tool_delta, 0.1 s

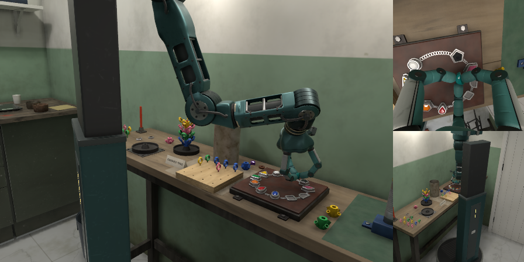R 304 350 769, 18 98 -1, 14 -4 -99, 12, tips 0 -14 136, 13 7 136, -12 7 136. Base. Camera 1254, 1 27 96, 100 -3 0

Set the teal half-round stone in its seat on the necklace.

R494533506501484530488t500502499i498497498m501498499 B500500500
